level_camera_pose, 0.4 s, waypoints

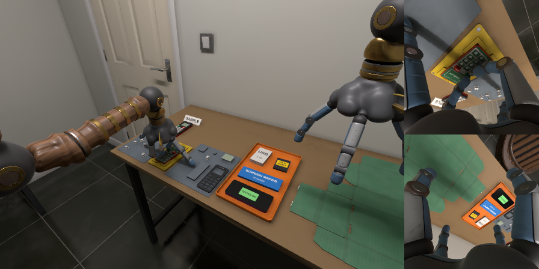R 334 313 396, 0 100 0, -78 0 63, 195, tips 0 -110 179, 109 0 179, 0 109 179, -109 0 179. L -186 529 717, -1 97 25, -56 20 -81, 16, tips 0 18 163, 144 0 159, 0 -18 163, -144 0 160. Base. Camera 1358, -3 53 85, 100 5 0
R583578349500600500422500563195t500500500i500500500m500500500r500500500 L454632429499597525444520419016t500500500i500500500m500500500r500500500 B500500500

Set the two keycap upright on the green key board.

L452629441499599515490515402017i503500497r497500497
